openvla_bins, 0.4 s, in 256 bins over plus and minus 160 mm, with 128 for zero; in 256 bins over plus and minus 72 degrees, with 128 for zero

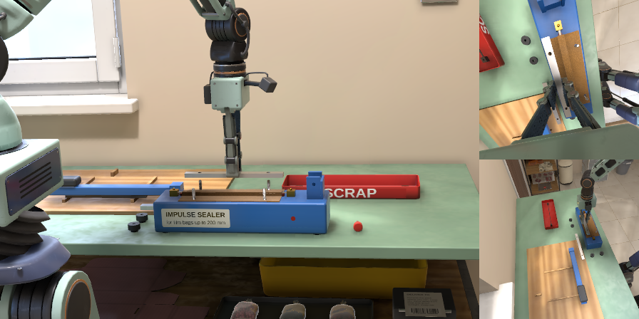R -12 13 1599, 4 97 24, -18 24 -96, 15. Base. Camera 504, -5 -97 -23

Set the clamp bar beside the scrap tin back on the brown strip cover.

129 137 130 128 128 128 17 128 128 128
